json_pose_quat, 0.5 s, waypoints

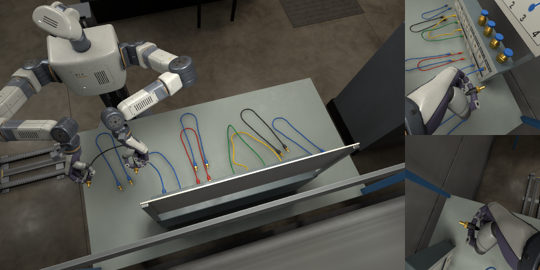R 614 -60 269, 59 52 -61, 12 -81 -58, 3, tips 18 33 107, 18 57 109, 6 45 63, -10 43 56, -22 42 51. L 612 110 269, 61 -39 -69, -9 -90 43, 3, tips 19 -33 106, 18 -57 108, 7 -45 62, -10 -42 56, -22 -42 51. Base. Camera 980 251 1350, -37 13 -92, 27 96 2
{"right": {"position": [0.614, -0.060, 0.269], "rotation": [0.306, -0.897, 0.041, -0.317], "gripper": 0.003, "thumb": [0.018, 0.033, 0.107], "index": [0.018, 0.057, 0.109], "middle": [0.006, 0.045, 0.063], "ring": [-0.010, 0.043, 0.056], "little": [-0.022, 0.042, 0.051]}, "left": {"position": [0.612, 0.110, 0.269], "rotation": [0.221, 0.919, 0.030, 0.326], "gripper": 0.003, "thumb": [0.019, -0.033, 0.106], "index": [0.018, -0.057, 0.108], "middle": [0.007, -0.045, 0.062], "ring": [-0.010, -0.042, 0.056], "little": [-0.022, -0.042, 0.051]}, "base": [0.000, 0.000, 0.000]}

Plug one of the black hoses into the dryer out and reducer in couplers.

{"right": {"position": [0.614, -0.061, 0.269], "rotation": [0.303, -0.899, 0.044, -0.314], "gripper": 0.000, "thumb": [0.019, 0.041, 0.102], "index": [0.021, 0.045, 0.101], "ring": [-0.010, 0.044, 0.055], "little": [-0.021, 0.042, 0.051]}, "left": {"gripper": 0.000, "thumb": [0.021, -0.055, 0.092], "index": [0.024, -0.035, 0.093], "middle": [0.007, -0.044, 0.063], "ring": [-0.010, -0.043, 0.056], "little": [-0.021, -0.041, 0.052]}, "base": [-0.001, 0.024, 0.000]}
